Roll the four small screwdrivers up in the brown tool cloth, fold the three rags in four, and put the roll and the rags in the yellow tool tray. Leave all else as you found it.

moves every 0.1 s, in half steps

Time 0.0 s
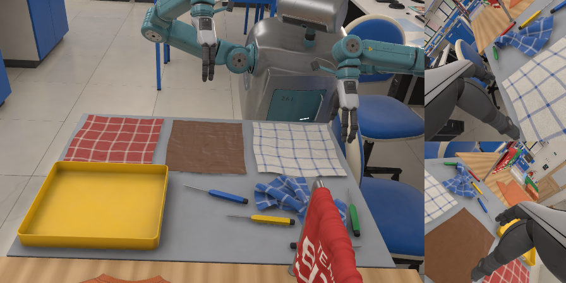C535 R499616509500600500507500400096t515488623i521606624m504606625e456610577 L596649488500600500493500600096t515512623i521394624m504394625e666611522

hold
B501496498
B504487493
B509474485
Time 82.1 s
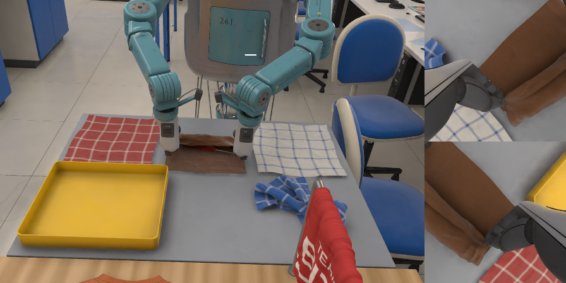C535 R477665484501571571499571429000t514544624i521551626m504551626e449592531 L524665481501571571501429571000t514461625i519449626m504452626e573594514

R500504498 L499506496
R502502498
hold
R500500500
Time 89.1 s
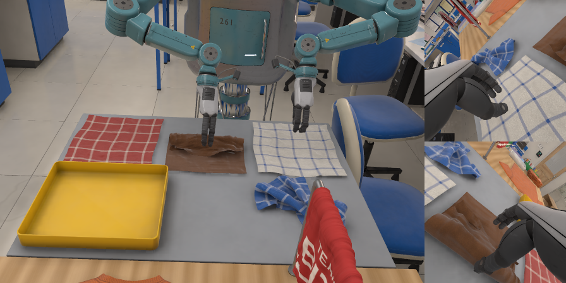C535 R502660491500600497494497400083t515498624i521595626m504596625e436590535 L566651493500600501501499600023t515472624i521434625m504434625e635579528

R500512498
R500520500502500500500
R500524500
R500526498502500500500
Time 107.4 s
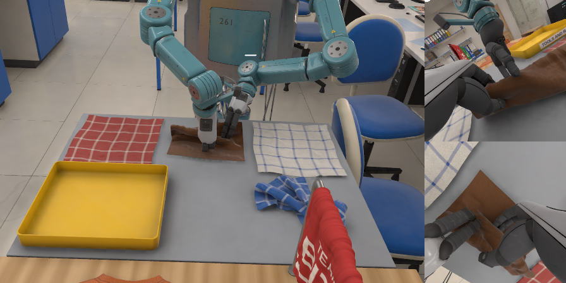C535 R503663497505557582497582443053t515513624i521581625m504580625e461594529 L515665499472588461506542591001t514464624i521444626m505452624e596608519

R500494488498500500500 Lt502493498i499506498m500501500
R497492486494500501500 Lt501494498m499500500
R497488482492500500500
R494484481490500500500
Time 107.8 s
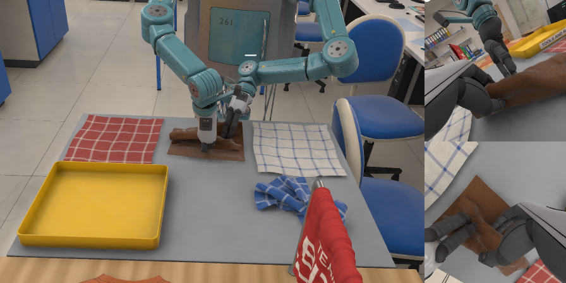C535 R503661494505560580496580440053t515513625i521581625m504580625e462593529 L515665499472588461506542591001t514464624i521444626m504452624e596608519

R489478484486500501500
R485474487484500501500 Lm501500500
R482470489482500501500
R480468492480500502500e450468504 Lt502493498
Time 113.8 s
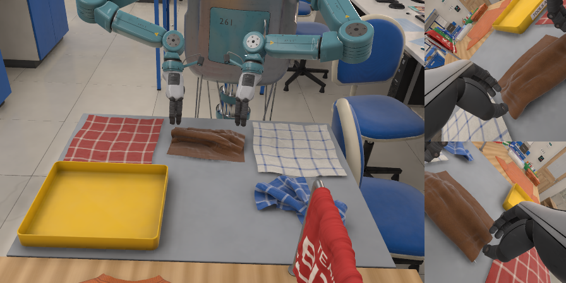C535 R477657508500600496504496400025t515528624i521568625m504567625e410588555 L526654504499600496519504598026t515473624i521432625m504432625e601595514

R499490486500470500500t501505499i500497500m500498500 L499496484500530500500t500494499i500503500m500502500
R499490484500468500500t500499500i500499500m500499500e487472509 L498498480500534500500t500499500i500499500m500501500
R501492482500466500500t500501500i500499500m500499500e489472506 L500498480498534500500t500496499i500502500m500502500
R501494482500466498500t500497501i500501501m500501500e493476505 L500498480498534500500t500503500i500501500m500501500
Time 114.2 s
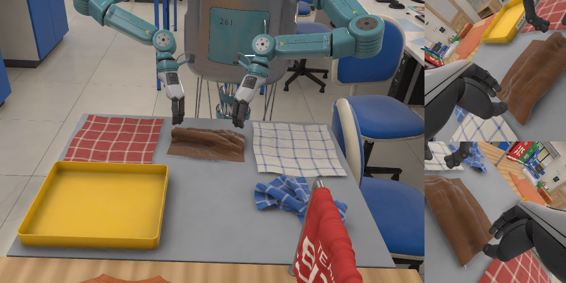C535 R477656505501600496525496403022t515529624i521566625m504566625e407583557 L526654501498600496540505592022t515470624i521432625m504433625e608591515

R501496482500466498500t500498501 L498498480500534500500i500501500
R501496482498466500500 L498498478500534502500t500503501
R501496482500466500500 L496500478500534502500e519474502
R500496480500466498500 L498500478500534500500
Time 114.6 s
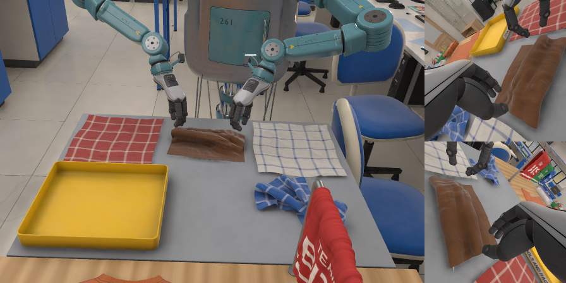C535 R478654500502600496551496414025t515527625i521567626m504567625e407578557 L525654496497600496564505577024t515473624i521433625m504434625e613586516

R500498480500466498500 L498500480500534500500
R502502481500466500500 L498500480500534500500
R502500481500466500500 L496502478500534500500
R502502481500468500500e532454465 L496504478500532500500
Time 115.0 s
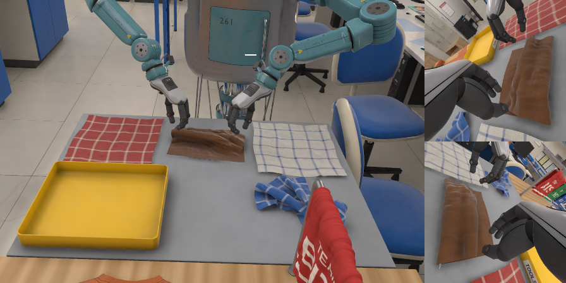C535 R478655496504600497571495430025t515527625i521567626m504567625e410569552 L524654491496600497581505558024t515473625i521433625m504434625e614581515

R501504482500472500500e534460467 L497504482500530502500
R499504482498476500500e524484477 L497506484500526500500
R501504482498476500500e505522493 L497506484500526500500
R503510483500472500500e491560504 L495512483502530500500e465468488
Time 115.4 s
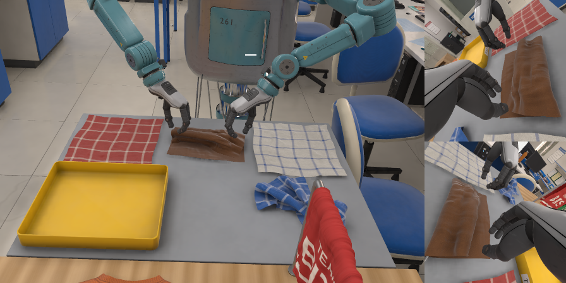C535 R478656492504600497583495444025t515527625i521567626m504567625e415567547 L524655488495600498592505540024t515473625i521433625m504434625e610575514

R502512481502468500500e493572503 L494514477500532500500e468480492
R502514481500468500500e504564497 L493516475498532500500e481514496
R502514481500468500500e515550491 L494514479498532500500e496550501
R502516481500470500500e522542486 L493516483500530500500
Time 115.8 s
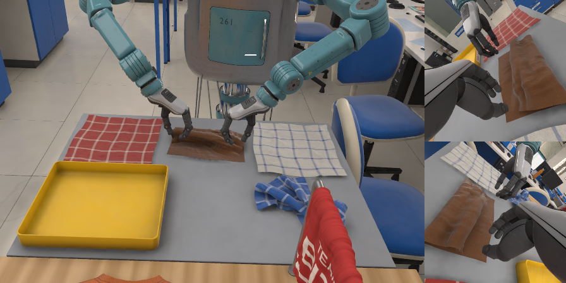C535 R479658488505600499592495462025t515527625i521567626m504567625e415580547 L522658483495600499598505521024t515473625i521433625m504434625e606577512

R502518481500472500500e525536483 L495518483500530500500
R503516483498476500500e524528485 L495516485500526500500
R504512487498482500500e522520486 L496514489500522500500
R502508491500486500500e518514488 L497508493500516500500
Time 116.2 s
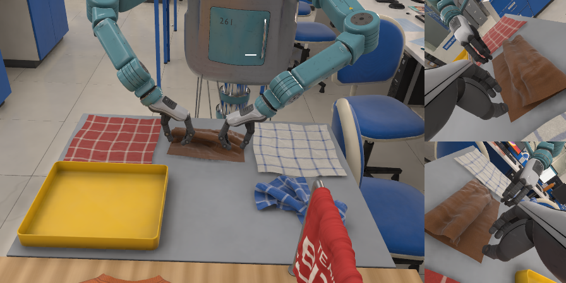C535 R479662485505600499598495480025t515527625i521567626m504567625e420586544 L521662480495600500600505500024t515473625i521433625m504434625e603587513

R501508494500490500500e513510491 L497506494500510500500
L499504496
L502502498500502500500
hold
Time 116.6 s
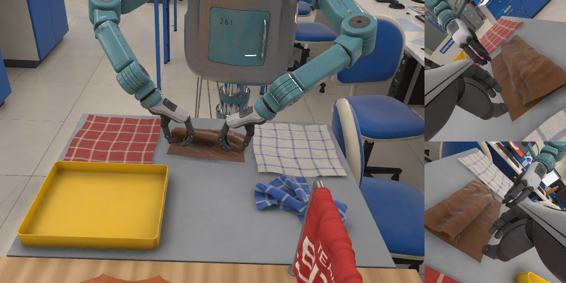C535 R479662484505600499598495483025t515527625i521567626m504567625e422588543 L521662479495600501600505497024t515473625i521433625m504434625e602590513

hold
R498506498 L500506500
R498510498 L500512500
R500516500 L500516498
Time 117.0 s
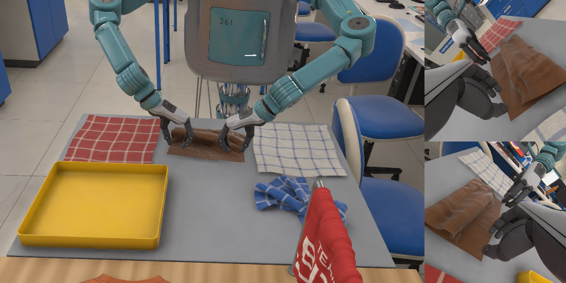C535 R479664484505600499598495483025t515527625i521567626m504567625e422588543 L521664479495600501600505497024t515473625i521433625m504434625e602590513

R500520500 L500520498
R500522500 L500522498
R500522498 L500524498
R500520498 L500520498
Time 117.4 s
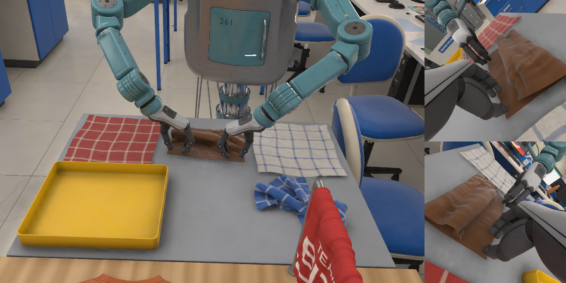C535 R479669484505600499598495483025t515527625i521567626m504567625e424591542 L521669479495600501600505497024t515473625i521433625m504434625e600594514

R500516498 L500516500
R500510500 L500510500
R500508500 L500508500
hold
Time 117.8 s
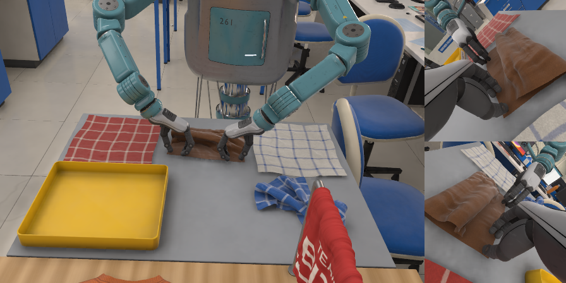C535 R479670484505600499598495483025t515527625i521567626m504567625e425593542 L521670479495600500600505497024t515473625i521433625m504434625e599595514

hold
R502506500t500503500i500496500m500498500 Lt500496500i500502500m500503500
R504506501t500506500i500493500m500495500 L496504499t500494500i500504500m500505500
R506506501i500493500 L494504499m500505500
Rt500505500i500493499m500495500 L494504501t499494499i500504500m500505500
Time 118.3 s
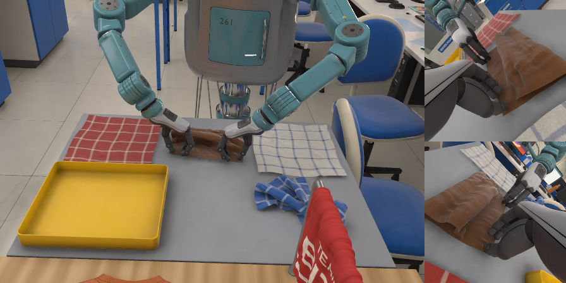C535 R480670483505600499598495483016t515531625i521561626m504563625e425593542 L520670478495600500600505497017t516469625i521437625m504438625e599595514

R504506499t500505500i500493499m500495500 L494504501t499494499i500504500m500505500
R506506499t500504500i500494500m500495500 L494504501t500495500i500504500m500505500
R506506499t500505500i500495500m500495500 L494504501i500504500m500505500
R506504501t500505500i500495500m500495500 L494504501t500496500i500504500m500505500
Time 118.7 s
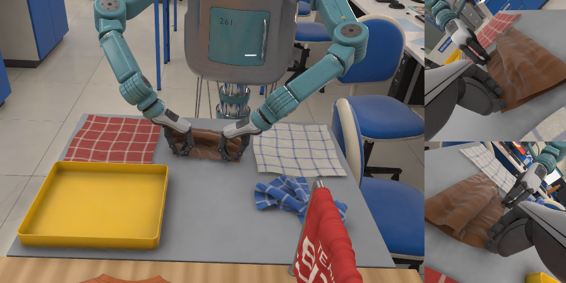C535 R481670483505600499598495483004t515536624i521554626m504557625e426593542 L519670479495600500600505497007t515464625i521441625m504444625e598596514

Rt500505500i500494499m500495500 Lt500495500i500504500m500505500
R502504500t500505500i500495499m500495500 L496504501t500494500i500505500m500505500
Rt500506500i500495499m500495500 L498504500t500494500i500505500m500505500
R500506500t500504500m500495500 Lt500493500i500505500m500505500
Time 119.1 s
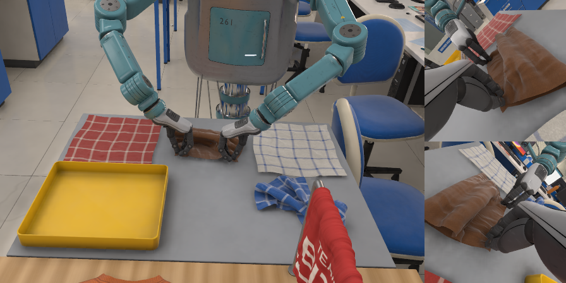C535 R481670483505600499598495483000t515540625i522552626m504551626e426593541 L519670479495600500600505497000t515459625i521446626m504450626e597596514

Rt500506498m500499499 Lt500494499i500505499
Rt501514495i498490496m500496498 Lt500494499i500506499
Rt502522492i498486494m500494497 Lt500491497i499506498m500503498
Rt503524490i498485493m501493496 Lt501484495i498511496m500506497
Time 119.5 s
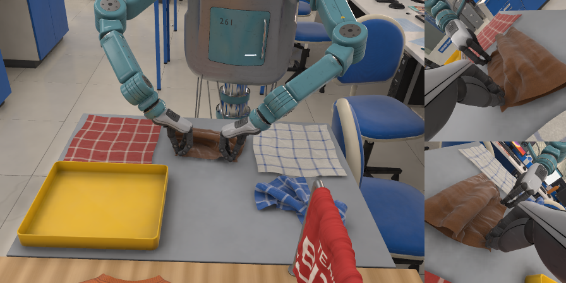C535 R481670483505600499598495483000t514540625i522548625m504549625e426593541 L519670479495600500600505497000t515458626i522449626m504452626e597596514

Lt503476491i498514494m501508496
Rt504522491 Lt503476491i498515494m501508496
hold
hold
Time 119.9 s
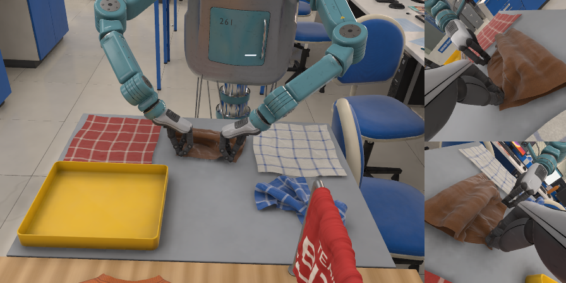C535 R481670483505600499598495483000t512543624i521544623m505551626e426593541 L519671479495600500600505497000t513455625i519450625m504453626e597596514

R502502498m500491496 L502500498
R503498493498498500500 L502498491498500500500i500515494
R502494487 L504494487496500501500t505477491
R503490483496498499500 L503490485494500499500
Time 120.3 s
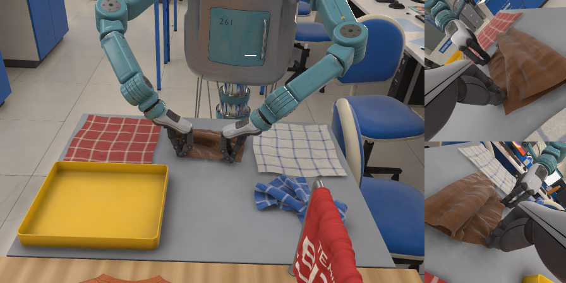C535 R482670481505600498599495484000t511543624i520543623m504551626e427593541 L519670477495600499600505497000t513454625i523452625m504453626e597596514

R506492480494498499500 L504488481494500499500
R506496477492496500500 L506494477494500499500
R505498475492496502500 L506498477492498502500
R505498475492498502500e520498488 L506498477492498502500t502503499i498498500m501497499e498494498
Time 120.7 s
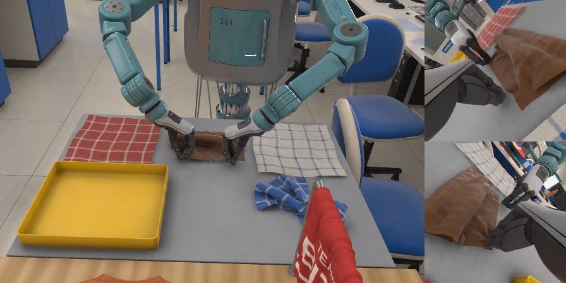C535 R483669476505600493599494487000t511543624i520543623m504551626e430594539 L520669472494600493600505497000t514454625i523452625m504453626e597595514

R505496473492498500500e520498488 L506498477492498500500t502503499
R505498473490498500500 L506498477492498500500t501502500
R505502473490498502500 L504500479492498500500t501498499i499503499m500500499
R505500473490496502500 L506498477490498502500t501496499
